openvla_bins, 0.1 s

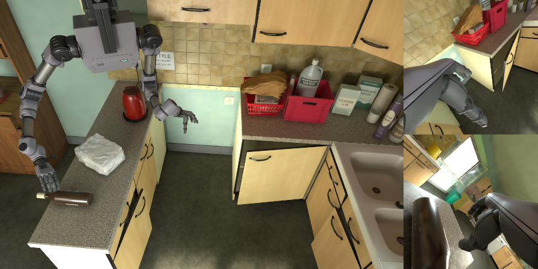R -769 274 1448, 20 97 17, 65 -1 -76, 64, tips 15 7 124, 24 86 126, 5 86 125, -14 87 122, -36 86 110. L -69 -49 1695, 20 82 53, -53 55 -65, 96, tips 15 12 123, 26 -105 124, 5 -106 125, -16 -106 122, -40 -102 103. Base. Camera 1356, 2 -72 -69

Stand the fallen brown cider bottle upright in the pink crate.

114 128 131 141 133 128 171 128 128 128 128 128 128 128 128 128 128 128 128 128 128 128 128 128 128 128 128 128 255 128 128 128 128 128 128 128 128 128 128 128 128 128 128 128 128 128 128
